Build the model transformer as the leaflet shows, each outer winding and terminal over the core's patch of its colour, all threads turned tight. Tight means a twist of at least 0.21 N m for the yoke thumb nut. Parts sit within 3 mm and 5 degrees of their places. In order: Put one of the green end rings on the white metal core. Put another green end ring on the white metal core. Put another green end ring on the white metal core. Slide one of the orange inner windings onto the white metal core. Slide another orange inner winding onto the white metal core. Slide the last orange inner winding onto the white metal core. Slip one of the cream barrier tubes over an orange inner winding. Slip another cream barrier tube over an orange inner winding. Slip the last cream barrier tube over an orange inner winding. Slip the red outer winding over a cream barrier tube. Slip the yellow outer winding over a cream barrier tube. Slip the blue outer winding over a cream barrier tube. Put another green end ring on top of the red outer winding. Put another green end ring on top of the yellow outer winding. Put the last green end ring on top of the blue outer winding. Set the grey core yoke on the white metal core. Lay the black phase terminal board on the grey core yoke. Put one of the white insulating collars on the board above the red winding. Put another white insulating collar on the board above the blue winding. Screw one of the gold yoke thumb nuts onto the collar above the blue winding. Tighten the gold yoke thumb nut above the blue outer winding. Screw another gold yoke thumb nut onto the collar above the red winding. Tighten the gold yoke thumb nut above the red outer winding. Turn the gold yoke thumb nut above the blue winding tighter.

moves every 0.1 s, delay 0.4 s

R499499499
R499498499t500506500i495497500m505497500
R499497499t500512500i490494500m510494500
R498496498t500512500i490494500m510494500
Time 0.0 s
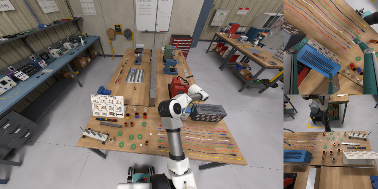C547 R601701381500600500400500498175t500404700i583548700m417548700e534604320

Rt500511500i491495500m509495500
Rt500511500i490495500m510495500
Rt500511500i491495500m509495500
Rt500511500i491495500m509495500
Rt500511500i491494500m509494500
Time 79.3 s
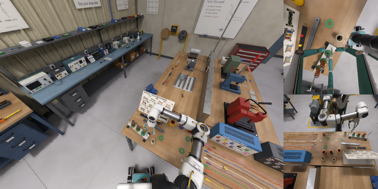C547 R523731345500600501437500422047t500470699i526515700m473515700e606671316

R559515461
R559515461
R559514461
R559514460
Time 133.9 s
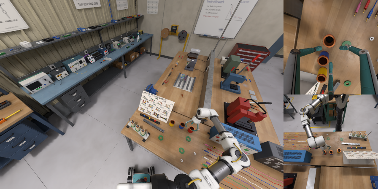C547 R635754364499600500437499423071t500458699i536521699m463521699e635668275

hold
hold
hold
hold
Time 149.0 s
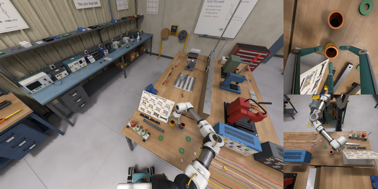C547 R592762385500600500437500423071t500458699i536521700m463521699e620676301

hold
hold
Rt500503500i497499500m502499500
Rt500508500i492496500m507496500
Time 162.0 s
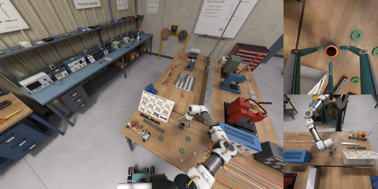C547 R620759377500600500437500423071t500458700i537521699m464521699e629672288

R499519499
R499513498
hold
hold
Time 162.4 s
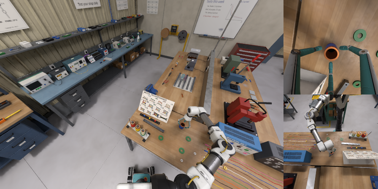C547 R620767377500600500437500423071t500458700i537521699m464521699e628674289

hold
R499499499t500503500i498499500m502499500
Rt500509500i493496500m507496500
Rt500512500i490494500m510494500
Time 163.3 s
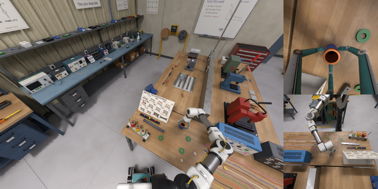C547 R620770377500600500437500423057t500466700i531518699m468518700e627675290

hold
Rm520490495
Ri481491495
hold
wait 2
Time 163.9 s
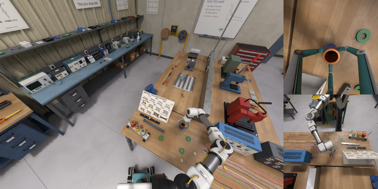C547 R620771377500600500437500423051t500470698i529516699m470516699e627675290

hold
R498497499
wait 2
R498494499
R497491498
R492484497
R486476496
R474467494
R463459492
R451457490
R444458489
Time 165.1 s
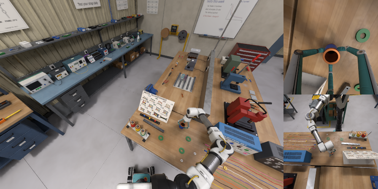C547 R619769376500600500437500423051t500470698i529516699m470516699e627675289

R439462487i480492495m521491495
R436465487
R434470486
R432473486
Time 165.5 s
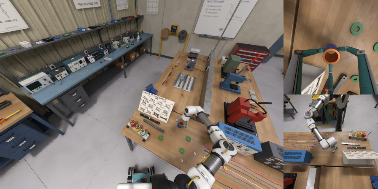C547 R610759375500600500437500423051t500470698i529516699m470516699e629671288

R432475485
R432475485e486495522
R431475485
R431475485
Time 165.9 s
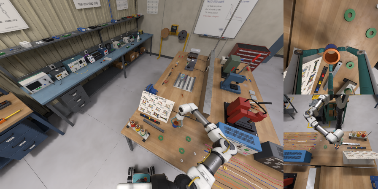C547 R591748371500600501437501423051t500471698i529516699m470517699e628669290

R431476485
R432477485
R431477486
R432476486
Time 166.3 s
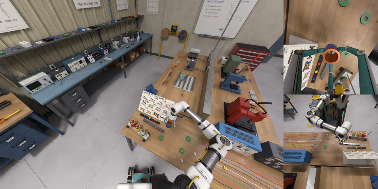C547 R567740367500600500437500423051t500471698i529516699m470517699e622668299

R431476486
R431476485
R431477485
R432480485
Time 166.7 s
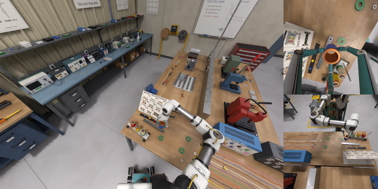C547 R549734363500600500437500423051t500471698i529516699m470517699e617667306

R435489486e458497528
R440500487e460501524
R451513489e466507518
R462522491e475511512
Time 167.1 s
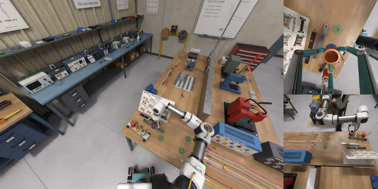C547 R528728359500600500437500423051t500471698i529516699m470517699e605666317

R476524494
R486520496t500510498i479492495m521490494
R493512497
hold
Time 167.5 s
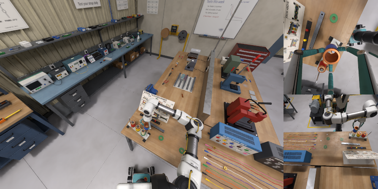C547 R508728355500600500437500423051t500471698i529516699m470517699e590667327

hold
hold
hold
hold
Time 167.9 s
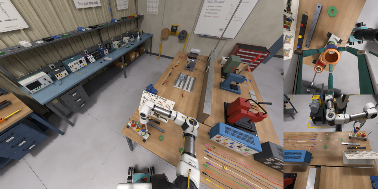C547 R504735354500600500437500423051t500471698i529516699m470517699e588670328

hold
hold
R499498499
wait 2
R499500499
R498503498
R498507498
R497511498
R498515498
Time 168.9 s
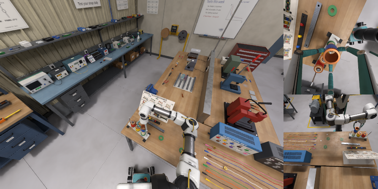C547 R503735354500600500437500423051t500471698i529516699m470517699e588670328

R498518499
R498522499
R498526499
R499531498t500509498m522491494
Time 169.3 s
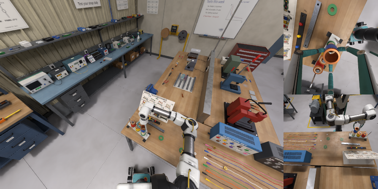C547 R503738354500600500437500423051t500471698i529516699m470517699e588671328

R500535499
R500534499
R500530499
R499521499
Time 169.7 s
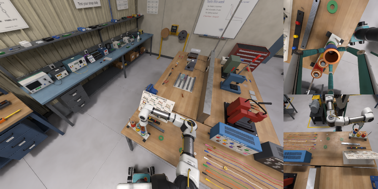C547 R503746354500600500437500423051t500471698i529516699m470517699e587675327

R499513498
hold
hold
R499499499
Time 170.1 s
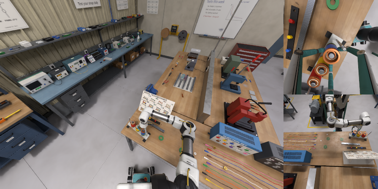C547 R503757354500600500437500423051t500471698i529516699m470517699e587680326

hold
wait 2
R499500498t500505500i489496498m511495498
Rt500501500i500500501m500500501
Rt500499500i501501500m499501500
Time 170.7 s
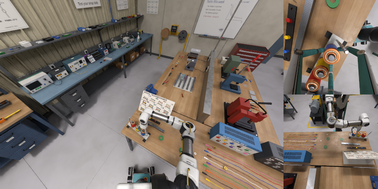C547 R503760354500600500437500423052t500470698i529516699m470517699e587682326

Rt500498500i501501500m499501500
R499500499i501501499m499501499
Rt500497500i502501500m498501500
Rt500497500i503501500m498501500
Rt500496500i502501500
Rt500496500i501501500
Rt500496501
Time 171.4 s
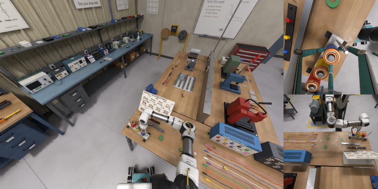C547 R503760354500600500437500423057t500468698i531518699m468518699e587682326

R499496499t500494501i503502500m497502500
R499490499
R499478499
R500464498
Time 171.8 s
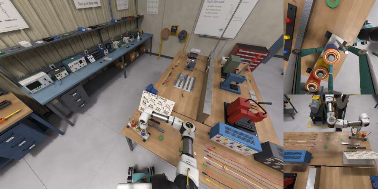C547 R503760354500600500437500423063t500463698i533519699m466519699e587682326

R504451497t500501500
R510443494
R521444489
R534453484
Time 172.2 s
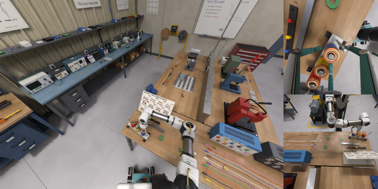C547 R503756354500600500437500423070t500458699i536520699m464521699e587681326

R547467479
R557483475e554488466
R562497473
R565509472
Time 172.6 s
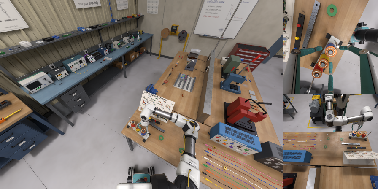C547 R507740352500600501437500423070t500459699i536521699m464521699e591674326

R565518471
R565524471
R564527471
R564528471
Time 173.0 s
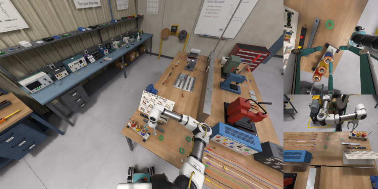C547 R525734345500600501437500423070t500459699i536521699m464521699e606669317

R563528471
R563529471
R564529472
R564529472
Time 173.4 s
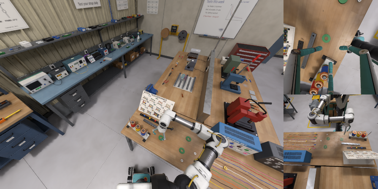C547 R548743336499600500437500423070t500459699i536521699m464521699e626670294

R564529472
R564529471
R563529472
R563530472
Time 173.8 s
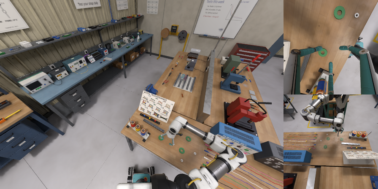C547 R565752328499600500437500423070t500459699i536521699m464521699e635669279

R558530474
R551529477
R539525482
R526520488
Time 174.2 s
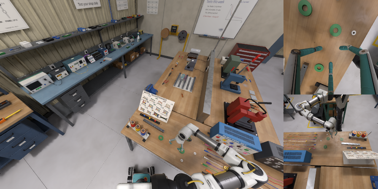C547 R587762319499600500437500423070t500459699i536521699m464521699e641663254

R514513493
hold
hold
hold
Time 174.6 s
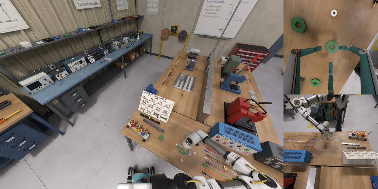C547 R601771314499600500437500423070t500459699i536521699m464521699e642659246

hold
R499501499
R499504499
R499510499
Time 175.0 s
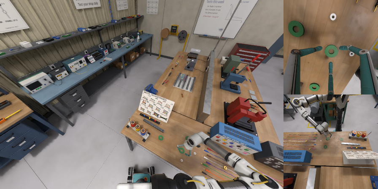C547 R603773313500600500437500423070t500459699i536521699m464521699e642658244

R498514498
R498516498
R498515499
R499511499
R499507499
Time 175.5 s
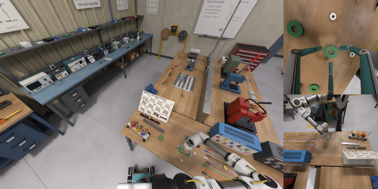C547 R603775313500600500437500423070t500459699i536521699m464521699e642659245

hold
hold
hold
Rt500505500i496498500m504497500
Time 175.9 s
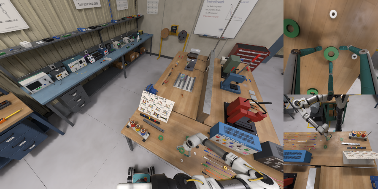C547 R603780313500600500437500423070t500459699i536521699m464521699e642661247

Rt500511500i491495500m509495500
Rt500511500i490495500m510494500
Rt500505500i496498500m504498500
hold
Rt500505499i493496499m508496499
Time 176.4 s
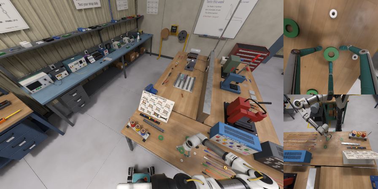C547 R603780313500600500437500423069t500460699i536520699m464521699e642661248

Rt500506498i491495498m510495498
Rt500507498i490495498m510494498
Rt500506499
hold
hold
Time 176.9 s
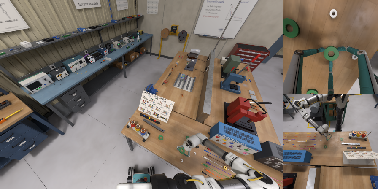C547 R603780313500600500437500423054t500469699i530517699m470517699e642661248

R499497499m510495498
R498493500
R492485502
R485476506
R473466512
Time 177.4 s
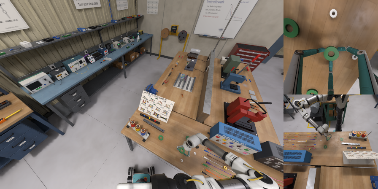C547 R603780313500600500437500423053t500469699i529517699m470517699e642661248

R462460518
R452457523
R445458526
R441460528e491513548
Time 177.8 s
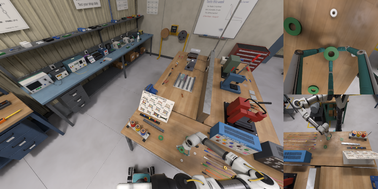C547 R601776314500600500437500423053t500469699i529517699m470517699e642660247

R438464529e487512556
R437467530
R435470531i490497498
R435471531
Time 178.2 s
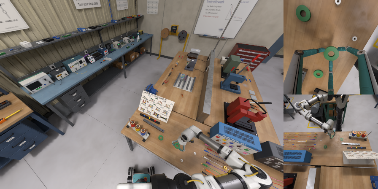C547 R586763321500600500437500423053t500469699i529517699m470517699e641663255

R434472532
R434472531
R434472531
R434472531
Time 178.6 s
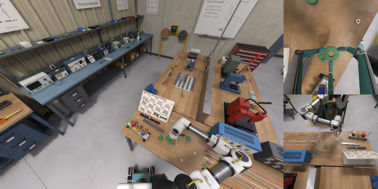C547 R567754331500600500437500423053t500470699i529517699m470517699e636668274

R434472531
R433473531
R433474532e446493551
R433480531
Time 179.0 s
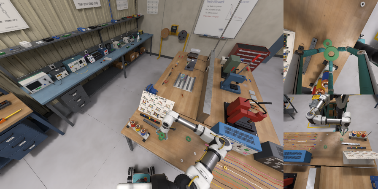C547 R547745341500600500437500423053t500470699i529517699m470517699e625671295

R433486532
R432496532
R432503532
R431509532i490495498m511496498
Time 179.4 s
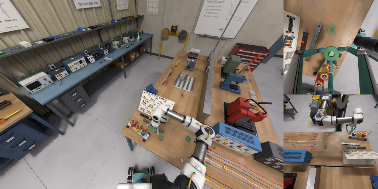C547 R527737351500600500437500423053t500470699i529517699m470517699e609671313

R431511532
R432513532
R433514532
R439515529
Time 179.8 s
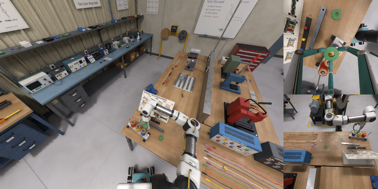C547 R504737363500600499437500423053t500470699i529517699m470517699e585670329

R448514524
R462512517i490497498
R476509510
R487506505
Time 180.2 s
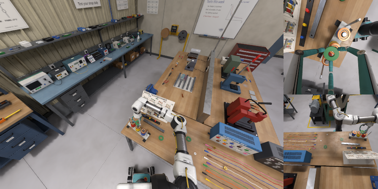C547 R486741372500600499437500423053t500470699i529517699m470518699e569671334

hold
hold
hold
hold
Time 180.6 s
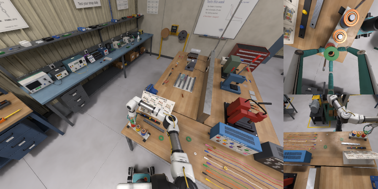C547 R475745378500600499437500423053t500470699i529517699m470518699e554673336

R498500499
R498502499
R498506499
R498509499
R498511499
R498511499
